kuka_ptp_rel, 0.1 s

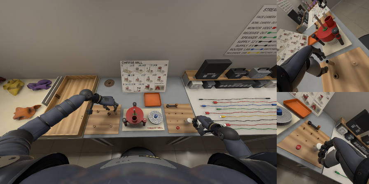R joints -40 35 17 118 35 -47 4, 319 -397 955, -2 0 -100, 100 0 -2, 21, tips 15 28 124, 24 64 125, 6 65 125, -10 41 58, -21 40 53. L joints 24 49 -48 95 82 -56 -57, 441 201 963, 0 0 -100, -18 98 0, 29, tips 15 -24 124, 24 -69 125, 7 -69 125, -10 -40 66, -21 -39 60. Torso joints 924. Base. Head 0 54. Camera 122 0 1625, 58 0 -81, 0 -100 0

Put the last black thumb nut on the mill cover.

R: PTP_REL {A1 0.31, A2 2.13, A3 -1.57, A4 1.19, A5 1.53, A6 -0.59, A7 -1.61}
R: GRIP(6.7)
R: SET_ring({ring_x -0.4, ring_y 0.8, ring_z -1.4})
R: SET_little({little_x -0.3, little_y 0.9, little_z -0.9})
L: PTP_REL {A1 -0.01, A2 0.02, A3 0.00, A4 0.05, A5 -0.02, A6 0.01, A7 0.03}
L: GRIP(29.5)
